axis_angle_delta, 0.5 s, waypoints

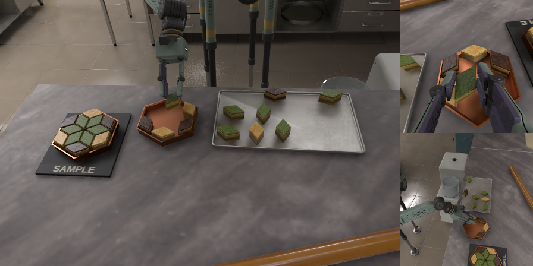R 752 -357 950, 77 -16 -61, -28 -96 -10, 33. Camera 1503 -343 1541, -69 5 -72, 15 99 -7

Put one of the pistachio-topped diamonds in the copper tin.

position: 0.1 0.3 -2.7; rotation: -0.01 0.01 1.00 0.5; gripper: 3.0
